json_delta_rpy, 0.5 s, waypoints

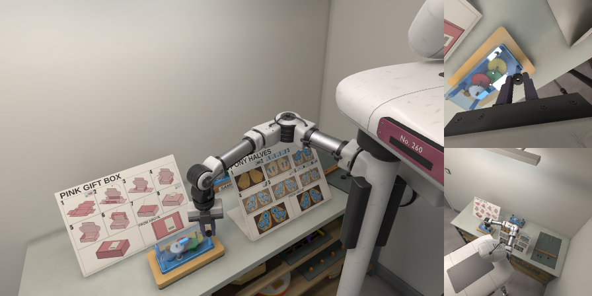R 339 522 98, 0 1 -100, 4 -100 -1, 21. Base. Camera -270 436 730, 89 2 -46, -3 -100 -9

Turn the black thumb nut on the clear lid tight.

{"arm": {"position": {"x": 0.1, "y": 0.0, "z": -1.1}, "rotation": {"roll": 0.0, "pitch": 0.8, "yaw": -41.1}, "grip": 0.00}}
